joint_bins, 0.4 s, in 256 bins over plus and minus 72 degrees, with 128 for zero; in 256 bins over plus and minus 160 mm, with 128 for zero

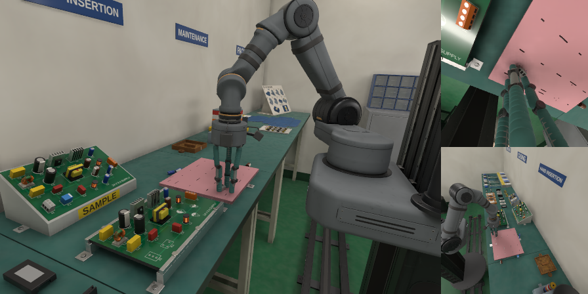R joints 68 -100 27 119 -11 40 -53, 390 20 27, 0 -1 -100, 96 -26 0, 27. Torso joints 661. Base. Camera 152 669 353, 36 -89 -28, -92 -39 5

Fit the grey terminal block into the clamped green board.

126 130 123 127 126 135 126 49 128 128 128 128
